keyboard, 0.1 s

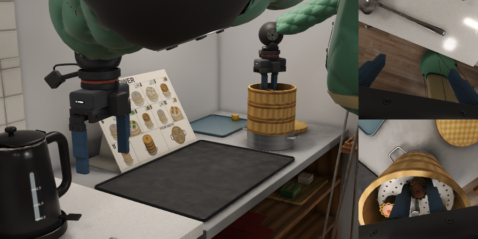R 324 339 1739, 0 100 0, 92 0 40, 26. L -134 264 795, 0 100 0, 45 0 89, 110. Base. Camera 529, 0 25 97, 100 1 0

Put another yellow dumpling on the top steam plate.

R> z13
